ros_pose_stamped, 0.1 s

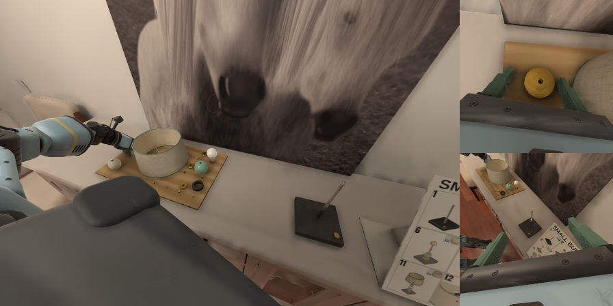R 407 -276 467, 36 75 -56, 93 -22 31, 110. L 402 786 24, 71 5 -71, 7 -100 0, 81. Base. Head 35 41. Camera 148 49 507, 62 44 -65, 58 -82 0
right_pose: {position: {x: 0.4068, y: -0.2763, z: 0.4666}, orientation: {x: -0.644, y: -0.603, z: -0.439, w: 0.170}}
right_gripper: {position: 0.1100}
left_pose: {position: {x: 0.4018, y: 0.7856, z: 0.0236}, orientation: {x: -0.923, y: -0.035, z: -0.383, w: 0.013}}
left_gripper: {position: 0.0813}
base: {forward: 0.0000, left: 0.0000, turn_left: 0.000}
head: {pan: 0.618, tilt: 0.712}

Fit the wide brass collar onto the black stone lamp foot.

right_pose: {position: {x: 0.4064, y: -0.2765, z: 0.4670}, orientation: {x: -0.644, y: -0.603, z: -0.439, w: 0.170}}
left_pose: {position: {x: 0.4017, y: 0.7853, z: 0.0236}, orientation: {x: -0.923, y: -0.035, z: -0.382, w: 0.012}}
left_gripper: {position: 0.0815}
